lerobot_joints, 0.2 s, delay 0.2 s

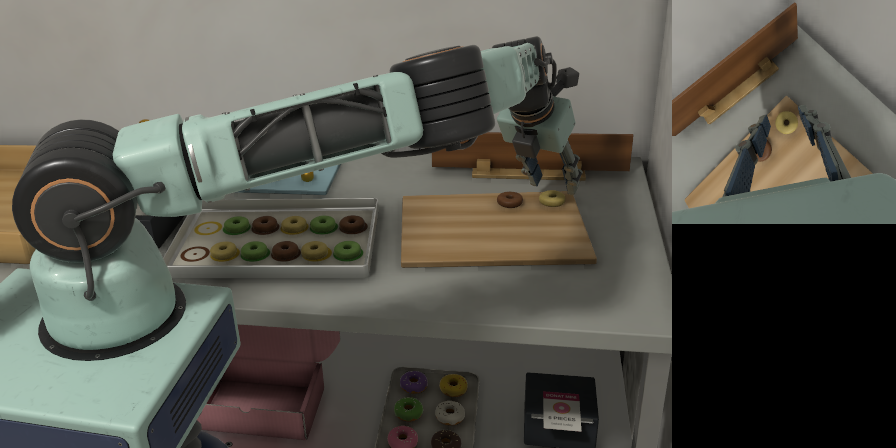R joints 67 82 71 67 -88 46 -155, 677 -423 60, 49 -19 -85, -37 -93 -1, 52. Torso joints 385. Camera -559 -437 664, 83 27 -49, 26 -96 -8
{"j1.pos": 66.9, "j2.pos": 82.4, "j3.pos": 70.7, "j4.pos": 66.7, "j5.pos": -87.8, "j6.pos": 45.6, "j7.pos": -155.1, "grip.pos": 38, "t1.pos": 385.1}

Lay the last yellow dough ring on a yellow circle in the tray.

{"j1.pos": 66.4, "j2.pos": 83.6, "j3.pos": 69.3, "j4.pos": 66.3, "j5.pos": -88.6, "j6.pos": 44.0, "j7.pos": -154.4, "grip.pos": 38, "t1.pos": 385.1}
